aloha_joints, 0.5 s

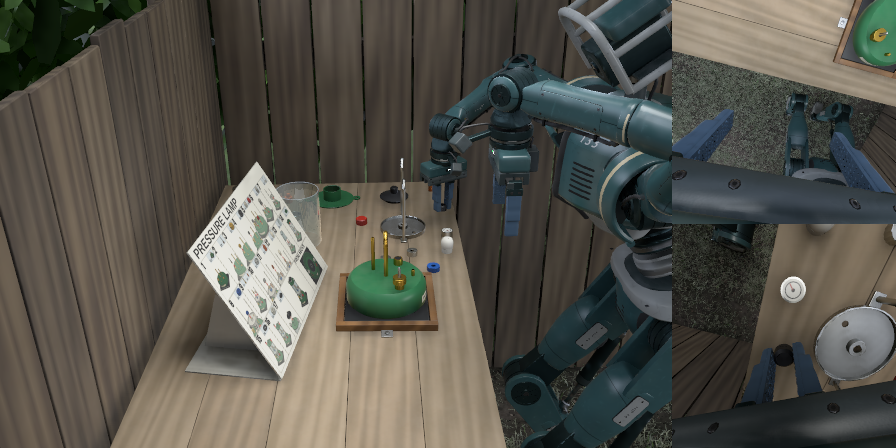R joints 105 76 -119 123 -95 76 -71, 355 -328 60, 0 0 -100, 88 47 0, 21. L joints -8 126 37 119 -46 93 -135, 314 273 331, 0 0 -100, 0 -100 0, 110. Torso joints 349. Base. Camera 536 1389 881, 5 -89 -45, -100 -3 -4
[-0.138, 2.196, 0.649, 2.079, -0.809, 1.618, -2.361, 1.00, 1.838, 1.331, -2.072, 2.155, -1.657, 1.334, -1.243, 0.19, 0.349, 0.000, 0.000, 0.000]

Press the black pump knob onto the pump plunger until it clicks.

[-0.135, 2.197, 0.650, 2.075, -0.805, 1.622, -2.362, 1.00, 1.839, 1.005, -1.981, 2.312, -1.589, 1.339, -0.783, 0.09, 0.348, 0.000, 0.000, 0.000]
